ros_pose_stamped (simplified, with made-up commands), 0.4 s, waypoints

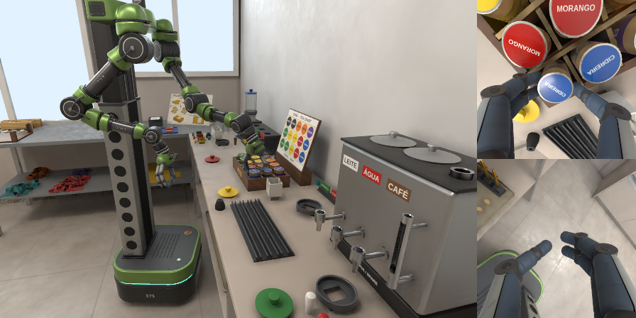R 175 -305 822, 14 -61 -78, -50 -72 48, 12, tips 0 -15 146, 12 14 147, -12 14 147. L 579 -239 863, 0 1 -100, 92 -39 -1, 40, tips 0 29 145, 12 -29 146, -12 -29 146. Base. Camera 532 -1450 1358, -2 94 -34, 100 2 0
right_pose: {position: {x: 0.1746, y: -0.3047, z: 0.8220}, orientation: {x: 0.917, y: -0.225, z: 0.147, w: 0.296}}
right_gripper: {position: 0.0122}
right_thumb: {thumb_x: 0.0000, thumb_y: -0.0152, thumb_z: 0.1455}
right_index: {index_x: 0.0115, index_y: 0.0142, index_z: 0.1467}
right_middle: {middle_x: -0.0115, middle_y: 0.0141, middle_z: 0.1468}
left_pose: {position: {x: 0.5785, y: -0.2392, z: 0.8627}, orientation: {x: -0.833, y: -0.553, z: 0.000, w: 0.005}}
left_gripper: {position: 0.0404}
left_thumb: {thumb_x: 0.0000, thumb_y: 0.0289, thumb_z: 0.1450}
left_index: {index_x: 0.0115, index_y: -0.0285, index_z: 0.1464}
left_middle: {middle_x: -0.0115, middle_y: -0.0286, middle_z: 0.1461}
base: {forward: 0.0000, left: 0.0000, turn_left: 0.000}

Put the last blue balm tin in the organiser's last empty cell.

right_pose: {position: {x: 0.1747, y: -0.3047, z: 0.8220}, orientation: {x: 0.916, y: -0.225, z: 0.147, w: 0.296}}
right_gripper: {position: 0.0119}
right_thumb: {thumb_x: 0.0000, thumb_y: -0.0147, thumb_z: 0.1450}
right_index: {index_x: 0.0115, index_y: 0.0135, index_z: 0.1466}
right_middle: {middle_x: -0.0115, middle_y: 0.0140, middle_z: 0.1469}
left_pose: {position: {x: 0.5791, y: -0.2393, z: 0.8649}, orientation: {x: -0.833, y: -0.553, z: 0.000, w: 0.005}}
left_gripper: {position: 0.0589}
left_thumb: {thumb_x: 0.0000, thumb_y: 0.0404, thumb_z: 0.1450}
left_index: {index_x: 0.0115, index_y: -0.0388, index_z: 0.1463}
left_middle: {middle_x: -0.0115, middle_y: -0.0387, middle_z: 0.1460}
